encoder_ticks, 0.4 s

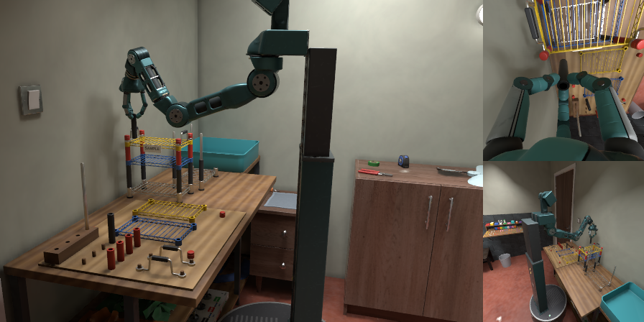R joints 6 62 89 -28 -113 -161, 605 -112 365, 1 -3 -100, -70 72 -3, 15, tips 0 -16 151, 14 8 151, -14 8 152. Torso joints 661. Base. Camera 17 1510 603, 9 -97 -24, -100 -9 2
2121,2748,3058,1728,757,217,15,0,-16,151,14,8,151,-14,8,152,661,0,0,2048

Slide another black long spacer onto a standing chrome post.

2257,2768,3038,1770,763,197,0,0,-7,147,2,1,144,0,0,145,661,0,0,2048
